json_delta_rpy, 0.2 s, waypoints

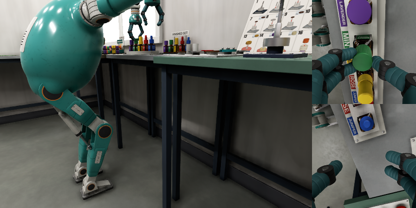R 388 -240 1037, 0 0 -100, 97 -26 0, 60, tips 0 -40 146, 12 38 146, -12 37 146. L 410 -10 967, -1 0 -100, 99 -12 -1, 17, tips 0 17 145, 12 -18 146, -12 -16 146. Base. Camera -262 -1170 883, 56 78 -28, 81 -58 -2

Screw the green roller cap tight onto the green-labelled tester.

{"right": {"position": {"x": 0.0, "y": -0.1, "z": 0.0}, "thumb": {"thumb_x": 0.0, "thumb_y": 0.3, "thumb_z": 0.0}, "index": {"index_x": 0.0, "index_y": 0.4, "index_z": -0.2}, "middle": {"middle_x": 0.0, "middle_y": 0.4, "middle_z": 0.0}}, "left": {"position": {"x": -0.8, "y": -0.3, "z": -1.0}, "rotation": {"roll": 0.1, "pitch": -0.3, "yaw": -50.3}, "grip": 0.02, "thumb": {"thumb_x": 0.0, "thumb_y": -32.8, "thumb_z": -18.9}, "index": {"index_x": 0.0, "index_y": 27.7, "index_z": -12.7}, "middle": {"middle_x": 0.0, "middle_y": 26.5, "middle_z": -12.8}}, "base": {"forward": -0.1, "left": 0.0, "turn_left": 0.0}}
